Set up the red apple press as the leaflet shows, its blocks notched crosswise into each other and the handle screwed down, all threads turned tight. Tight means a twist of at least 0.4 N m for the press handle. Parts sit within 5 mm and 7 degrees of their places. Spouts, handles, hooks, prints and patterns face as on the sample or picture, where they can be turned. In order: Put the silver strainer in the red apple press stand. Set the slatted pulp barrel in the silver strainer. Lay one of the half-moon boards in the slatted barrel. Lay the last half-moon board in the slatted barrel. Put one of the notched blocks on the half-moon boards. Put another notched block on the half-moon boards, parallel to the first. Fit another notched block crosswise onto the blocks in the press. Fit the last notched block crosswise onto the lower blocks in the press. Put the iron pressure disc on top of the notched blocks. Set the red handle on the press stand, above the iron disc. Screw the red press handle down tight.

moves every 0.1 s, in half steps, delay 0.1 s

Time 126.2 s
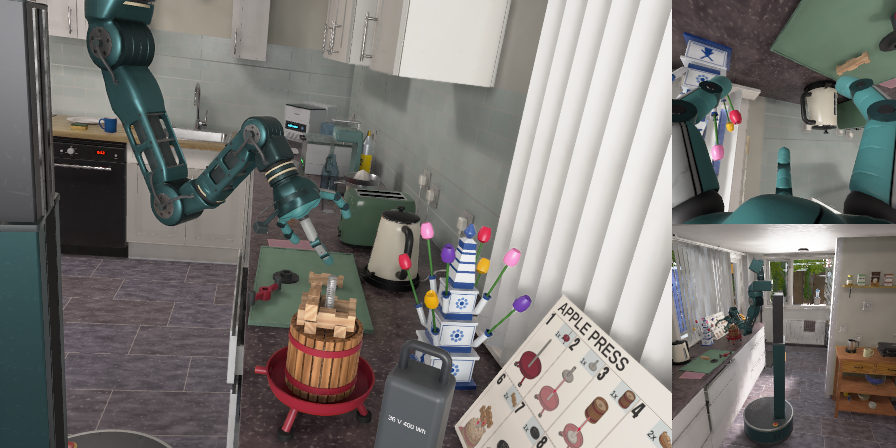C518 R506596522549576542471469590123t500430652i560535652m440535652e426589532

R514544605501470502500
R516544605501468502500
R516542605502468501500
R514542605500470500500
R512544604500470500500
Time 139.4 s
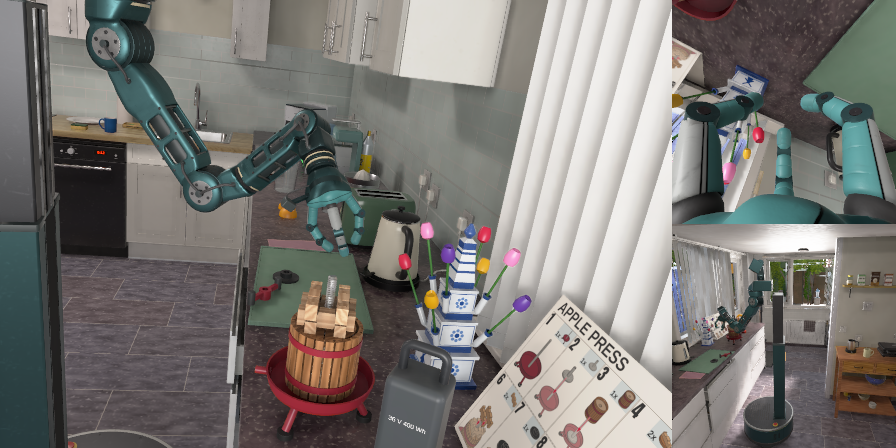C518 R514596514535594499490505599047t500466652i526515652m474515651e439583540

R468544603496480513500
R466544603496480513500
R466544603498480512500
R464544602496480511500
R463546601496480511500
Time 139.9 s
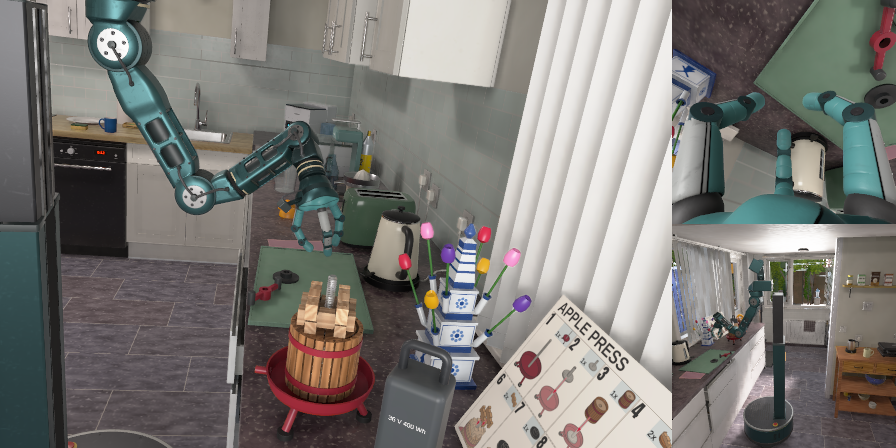C518 R505607541524597501472506596050t500467653i529517652m471517652e430588552

R461546601496478511500
R461546599496478511500
R459546598496476511500
R457548598496476511500
R458550596495474511500
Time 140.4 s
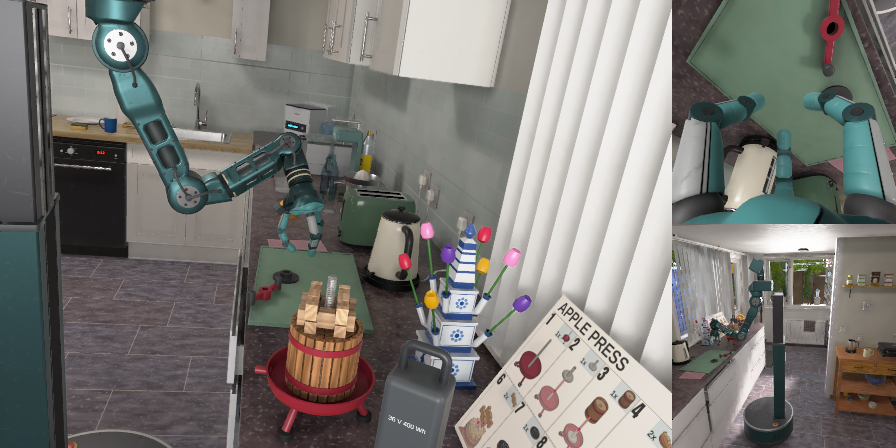C518 R493621570513599500450507587050t500467653i529517652m471517652e422590560

R460552588495474511500
R466550577495474511500
R475546553493478508500
R486538533494484506500
R493524515497490503500
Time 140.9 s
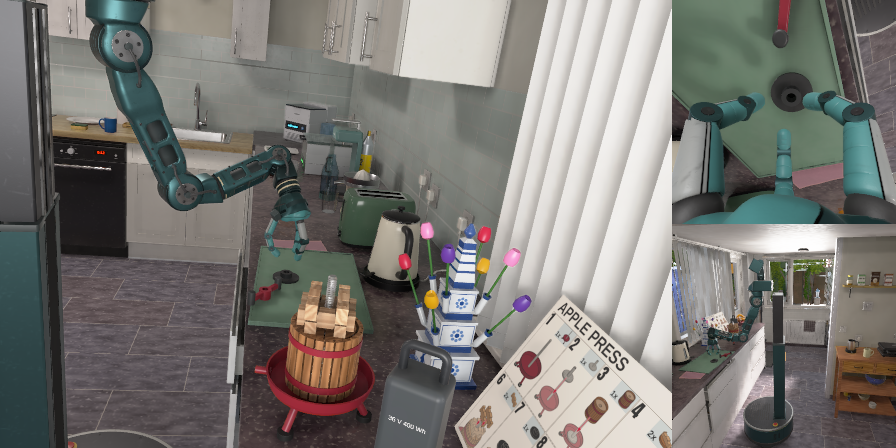C518 R485633586506600495434507575050t500467653i529517652m471517652e418591565

R499508504499496502500
hold
hold
hold
hold
R501518498
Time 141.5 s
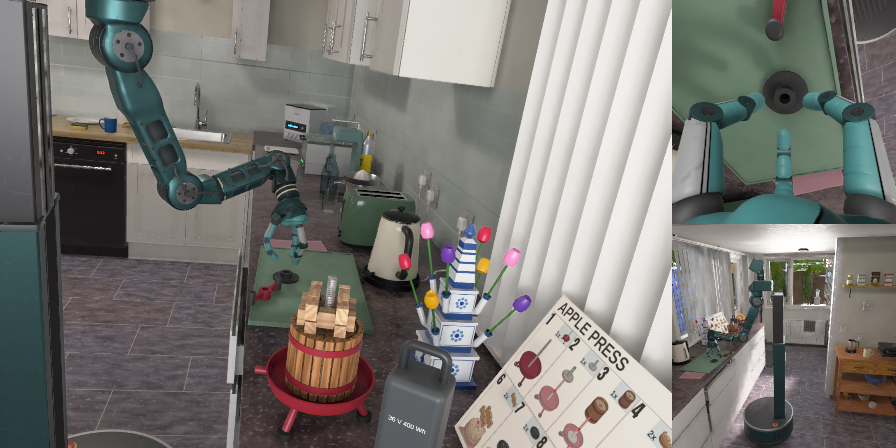C518 R484635587504600494432507573050t500467653i529517652m471517652e418591565

R501536498
R501542498
R501538498
R500532500
R498526499
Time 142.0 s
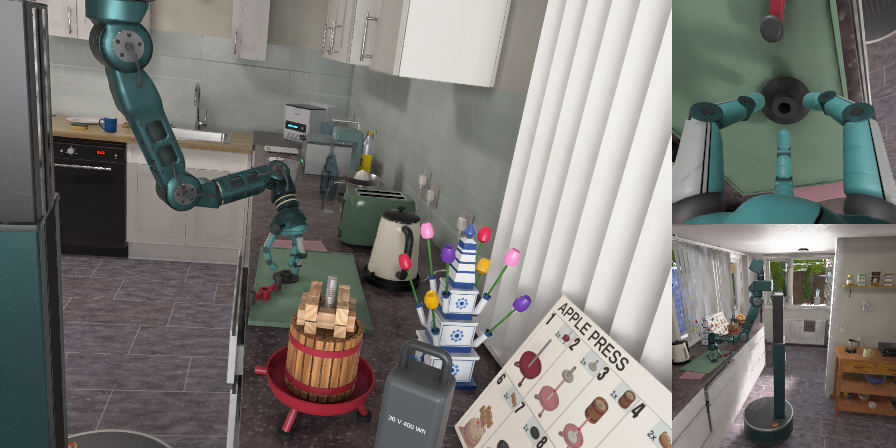C518 R485644587504600494432507573050t500467653i529517652m471517652e417591565

R500514500
hold
Rt500504499i498499500m502499500
Rt500509499i493496500m507496500
Rt500512500i490494500m510494500
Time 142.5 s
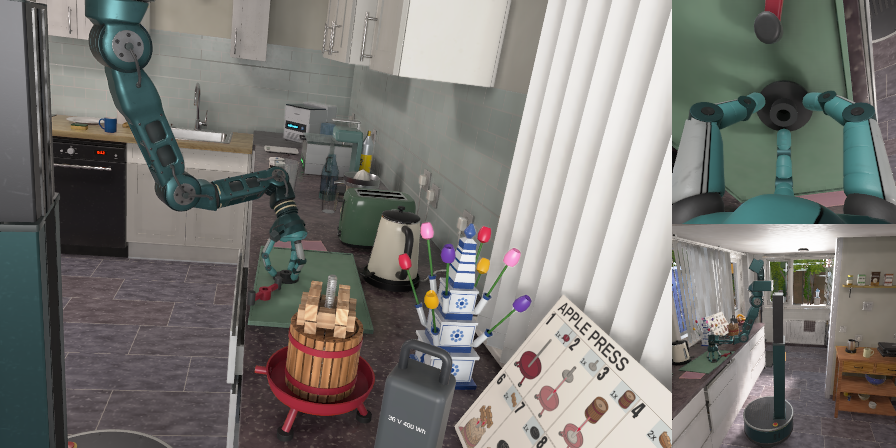C518 R485645587504600495432507573047t500469652i528516652m472516652e417591564

Rt500511500i490494500m510494500
Rt500501500i498499500m501499500
Rt500504497i494497497m505497497
Rt500510495i488493493m512493493
Rt500513494i484491491m516490491
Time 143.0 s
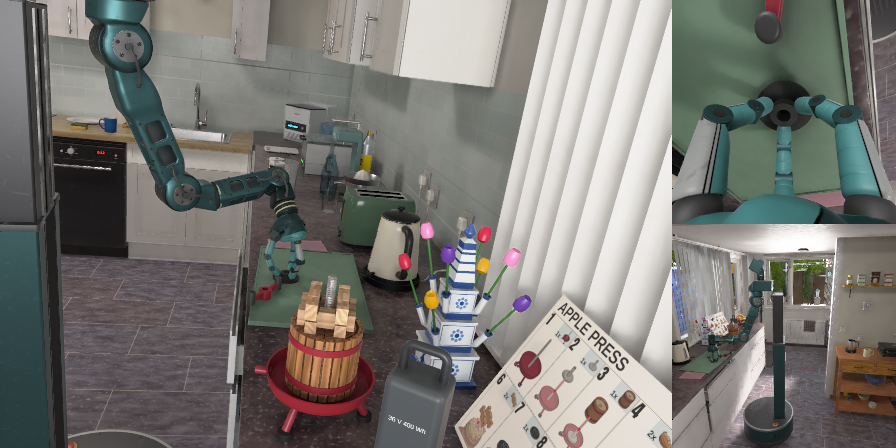C518 R485646587504600494432507573027t500478651i519511651m481511651e417591564

hold
Ri486492493
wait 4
R502498501
hold
hold
hold
R500486500
R500472500
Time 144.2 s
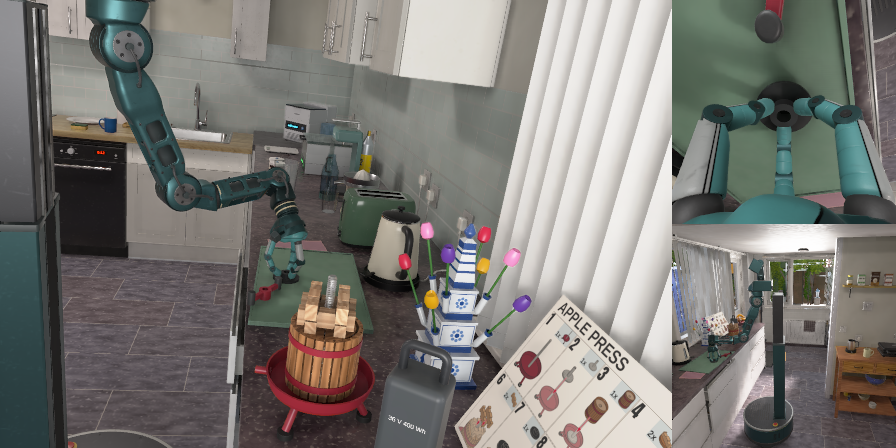C518 R485646587504600494432507573026t500479651i518510651m481511651e417591565

R500462500
R498460499
R498472499
R500488500m514491493
Rm514490493
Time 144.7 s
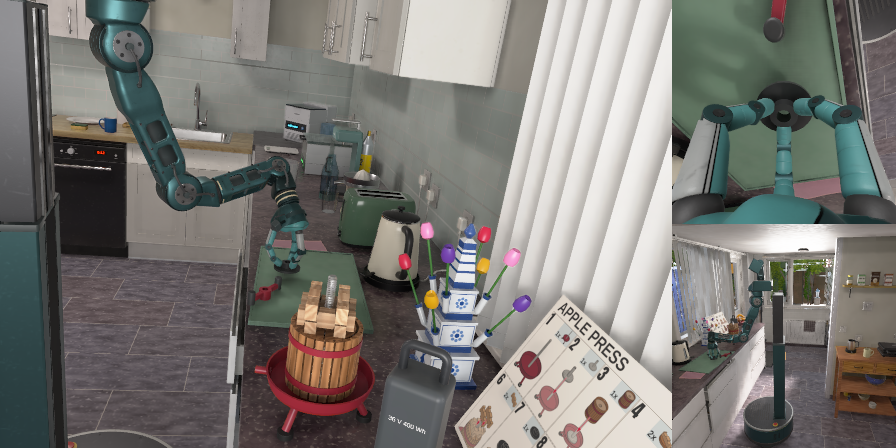C518 R485638587504600495432507573026t500479651i518510651m481511651e417591565

Rm514490493
Rm514490493
Rm514490492
R502486494502502499500m514490492
R504466487502506499500m514490492
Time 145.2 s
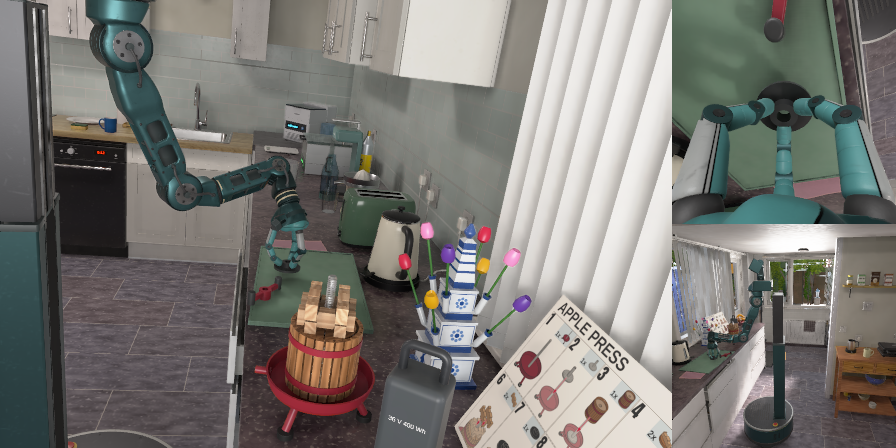C518 R485638587504600495432507573026t500479651i518511651m481511651e417591565

R511448466502508499500i486491493m514490492
R520440441502512499500i486491493m514490492
R527440420500514500500i486491493m514490492
R530440409500516500500i486491493m514490492
R530444402500516500500i486491493m514490492
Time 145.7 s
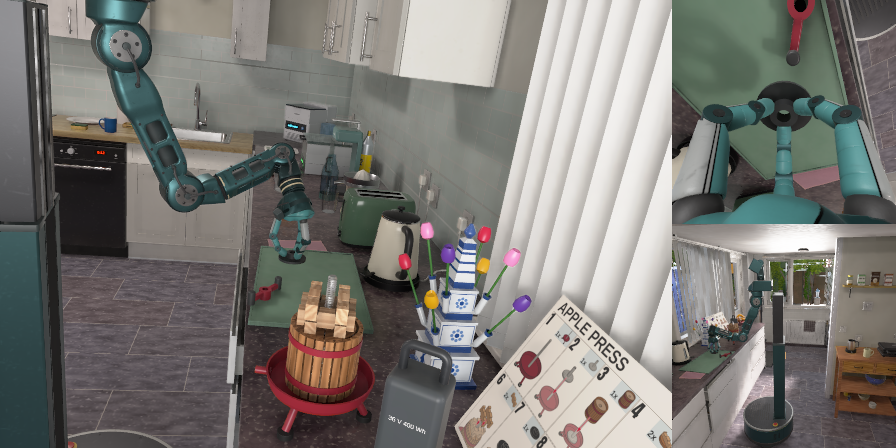C518 R489625574505600496440506579026t500479651i518510651m481511651e422590561

R529446398498514499500i486491493m514490492
R530448396498512501500i486491493m514490492
R527448397500512500500i486491492m514490492
R527450397500512500500i486491492m514489492
R526450395498512499500i486491492m514489492
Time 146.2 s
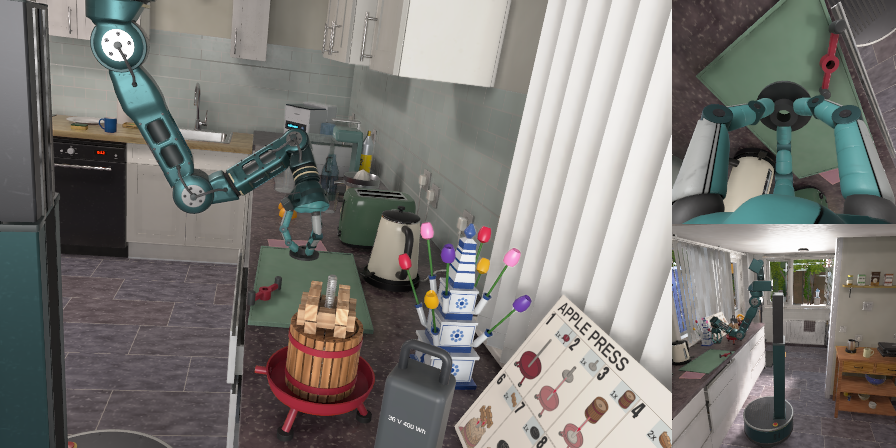C518 R497611547504600496450505586026t500479651i518510651m481511651e431587552

R523450396498512499500i487491493m514489492
R522450396498512499500i487491493m514489492
R520450395498510499500i487491493m514489492
R518448395500510500500i487491492m514489492
R518448395500510500500i487491492m514489492
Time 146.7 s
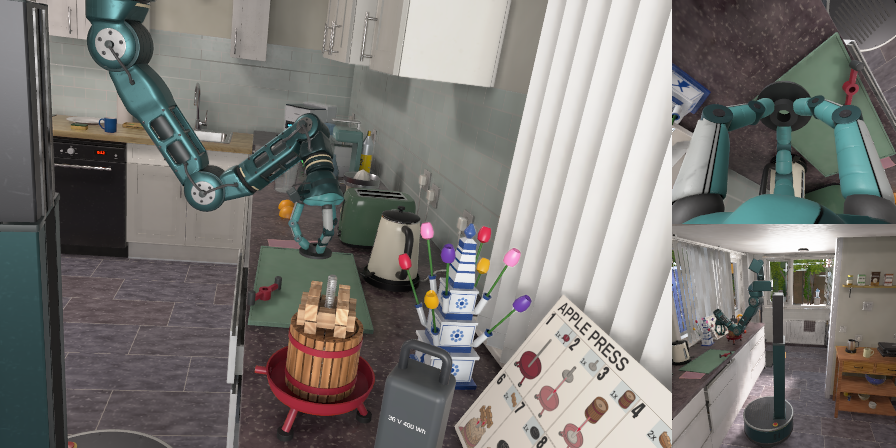C518 R503599519503600495459506591026t500479651i518510651m481511651e442580540

R516450394498510499500i487491493m514489492
R514450393498510499500i487491493m514489492
R511450395498510499500i487491493m513489492
R511450395500510500500i487491493m513489492
R510450394500508500500i487491493m513489492
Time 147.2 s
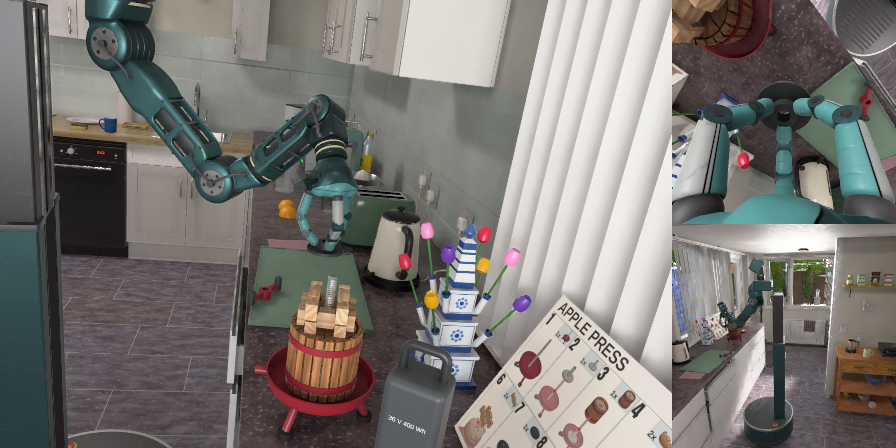C518 R507586491502600495467506594026t500479651i518510651m481511651e451569525

R508452392499508498500i487491493m513489492
R506456391499510498500i487491493m513489492
R503466394498510499500i487491493m513489492
R505476397498512499500i487491493m513488492
R502498417498510499500i487491493m513488492
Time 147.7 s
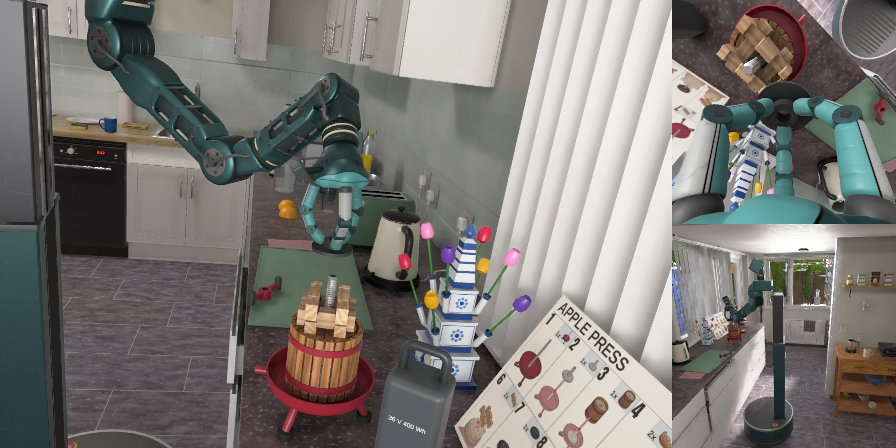C518 R509576463502600495475506597026t500479651i518510651m481511651e456554508

R502520446498508499500i487491493m513488492
R501528475500506500500i487491493m513488492
R500514492i487491493m513488492
Ri487491493m513488492
Ri487491493m513488492
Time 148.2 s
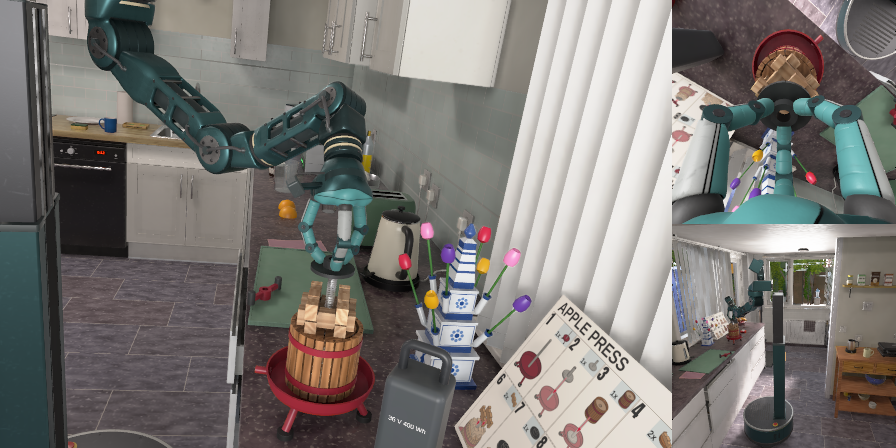C518 R510580452501600495481506598026t500479651i518510651m481511651e455551505

Ri487491493m513488492
Ri487491493m513488492
R500500500i487491493m513488492
R501506502i487490493m513488492
R503514503498500499500i487490493m513488492
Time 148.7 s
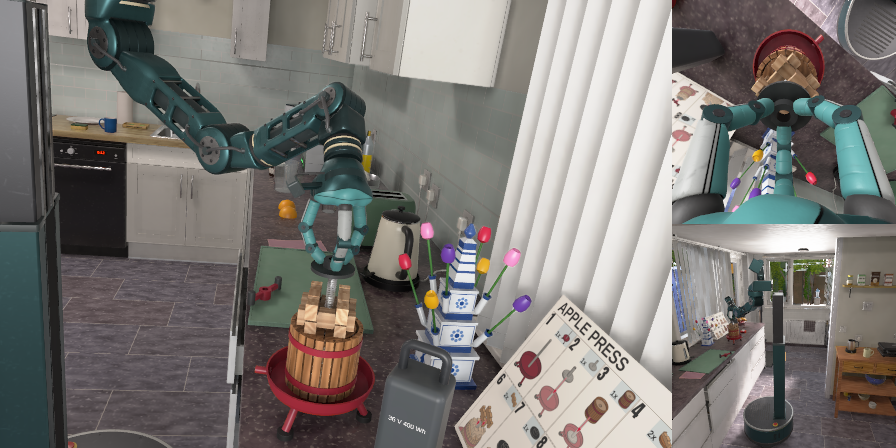C518 R510581453502600494481506598026t500479651i518510651m481511651e455551505

R501518502i487490493m513488492
R499516502i487490493m513488492
R499514502i487490493m513487492
R500514500i487490493m513487492
R500520500i487490493m513487492
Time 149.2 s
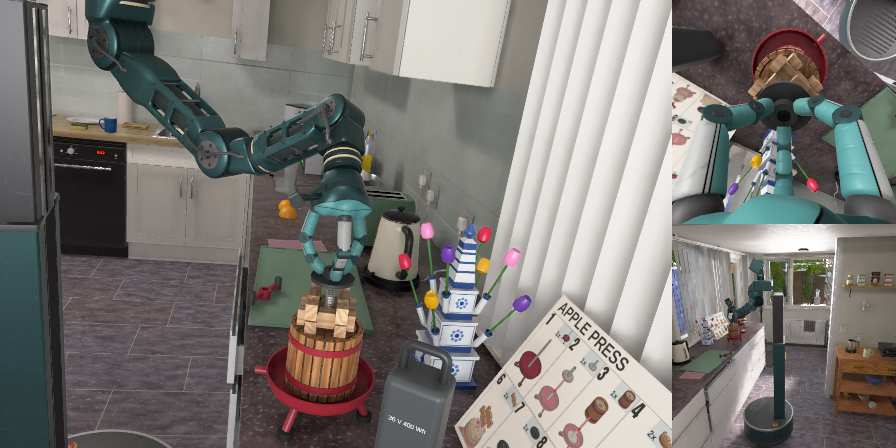C518 R510585453502600494481507598026t500479651i518510651m481511651e454554506

R499524502i487490493m513487492
R499524502i487490493m513487492
R499522502i487490493m513487492
R498512499i487490493m513487492
R498502499i487490493m513487492
